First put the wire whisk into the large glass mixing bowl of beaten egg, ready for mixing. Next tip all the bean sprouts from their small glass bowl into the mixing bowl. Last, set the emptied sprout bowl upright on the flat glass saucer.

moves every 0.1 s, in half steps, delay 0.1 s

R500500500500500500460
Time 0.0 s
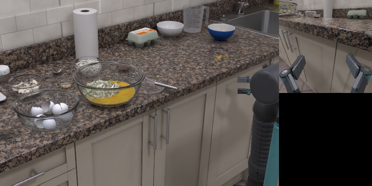C526 R614697675402507520520494598096e619678583

R500500500513498497460
R500500500535498493460
R500500500564496487460
R500500500590494482460
R500500500605492478500
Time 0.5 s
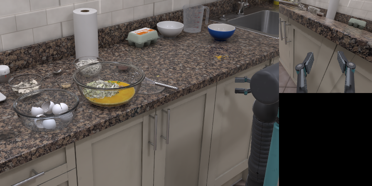C526 R614697675402507520515452587042e619678583

R500500500609492477500
R500500500611492476500
R500500500611492476500
R500500500611492476500
R500500500609492477500
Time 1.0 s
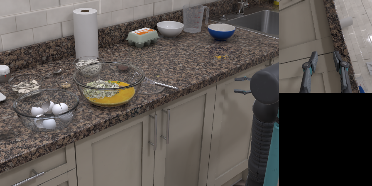C526 R614697675402507520494400507040e619678583

R500500500609492477500
R500500500611492478500
R500500500612492477500
R500500500611492476500
R500500500611492476500
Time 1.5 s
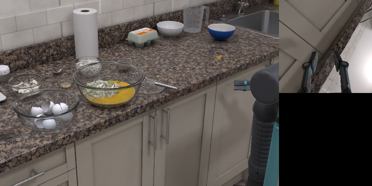C526 R614697675402507520479444420040e619678583

R500500500609492477500
R500500500609492477500
R500500500611492476500
R500500500611492476500
R500500500609492477500
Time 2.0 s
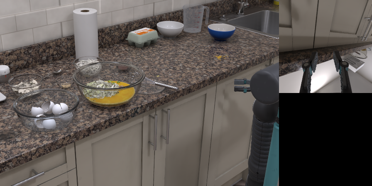C526 R614697675402507520484541410040e619678583

R500500500596492480500
R500500500576494486500
R502490503550496489500
R507478505525498490500
R510456510513498487500
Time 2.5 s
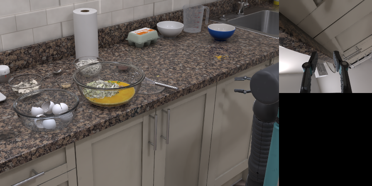C526 R614695676402509520497585448040e620678584

R512432516515496483500
R510414515520494477500
R504408512523492471500
R492410506522490470500
R484416502522490470500
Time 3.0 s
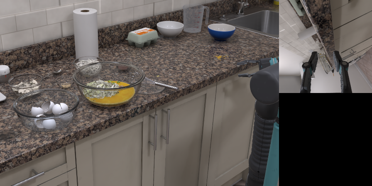C526 R616674679405527517520591464040e623676587

R471424495523490471500
R461432490523490471500
R452440485523488471500
R445446480524486473500
R438454473526484474500
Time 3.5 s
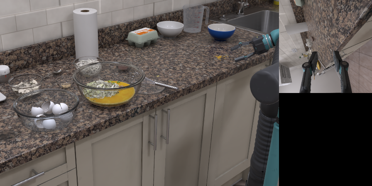C526 R605657676414549515547587486040e628676588

R434460468527484476500
R430466464527482479500
R430472461528482480500
R430478456529480482500
R430482454529478485500
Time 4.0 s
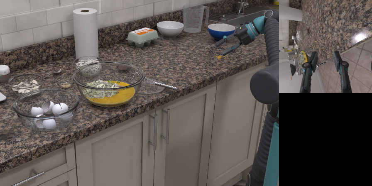C526 R587648666423562516564575516040e636676585

R431486455528476488500
R433490454528476488500
R434494453530476489500
R434496453531476491500
R434500455529476492500
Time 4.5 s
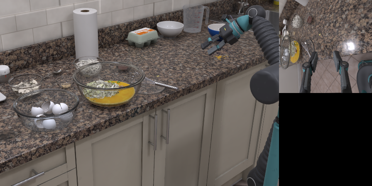C526 R570646654427566517565559548040e647677587

R435502457529474492500
R434504458531474494500
R434504458532476495500
R429504459532476495500
R425504460532476495500
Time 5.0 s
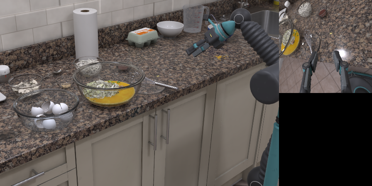C526 R552646643427566520555537575040e653676596

R420504457532478495500
R418502455533478497500
R414500456533480497500
R412500457533482499500
R423500461528486500500
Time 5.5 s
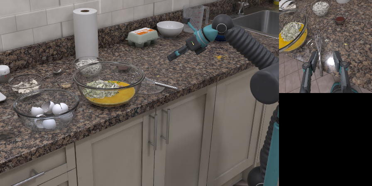C526 R530646632426562526540510591040e645675605

R444498471521490501500
R466500483513494500500
R485500494
hold
hold
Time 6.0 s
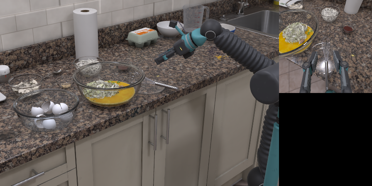C526 R522646628425559529536500593040e640674606

R500502500500500500490
R500512500
R500528500
R503554500
R506576501
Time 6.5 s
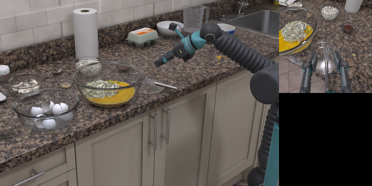C526 R522652628425559529536500593034e644674606

R504586502500502500500
R503582500
R500568500
R498552501
R498536501
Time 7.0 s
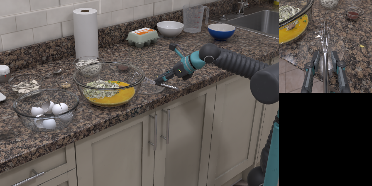C526 R522671628425558530537500593030e654676606

R498520501
R500508500
hold
R500500500
R500500500500500500470
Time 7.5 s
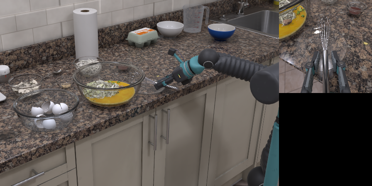C526 R522674628425559530537500593030e655676606

hold
hold
hold
hold
hold
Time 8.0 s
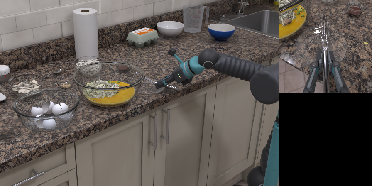C526 R522674628425559530537500593013e655676606

hold
hold
R500496500
R500484500e497484500
R500466500e500466500
